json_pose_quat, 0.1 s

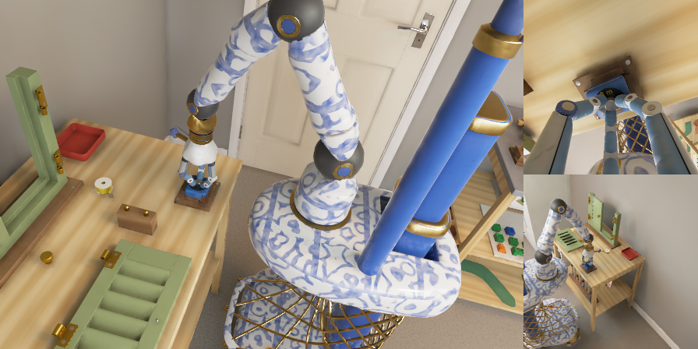R 391 -42 56, 1 0 -100, -82 -58 0, 15, tips 0 -15 146, 13 8 147, -13 8 146. Base. Camera 192 709 823, 3 -73 -68, -97 -17 14
{"arm": {"position": [0.391, -0.042, 0.056], "rotation": [0.001, -0.887, 0.461, -0.003], "gripper": 0.015, "thumb": [0.000, -0.015, 0.146], "index": [0.013, 0.008, 0.147], "middle": [-0.013, 0.008, 0.146]}, "base": [0.000, 0.000, 0.000]}

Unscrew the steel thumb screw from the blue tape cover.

{"arm": {"rotation": [-0.002, -0.975, 0.224, -0.006], "gripper": 0.000, "thumb": [0.000, -0.003, 0.140], "index": [-0.003, -0.002, 0.137], "middle": [0.002, 0.000, 0.137]}}
